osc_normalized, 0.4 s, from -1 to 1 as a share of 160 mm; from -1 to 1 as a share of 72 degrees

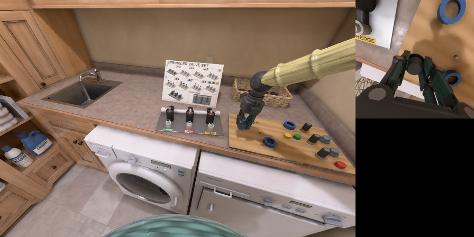R 664 -286 101, 0 0 -100, -1 -100 0, 31. Base. Camera 134 6 559, 76 7 -65, 10 -100 0

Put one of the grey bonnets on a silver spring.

[0.187, 0.516, 0.185, 0.000, 0.000, 0.000, 1.00, 0.000, 0.000, 0.000]
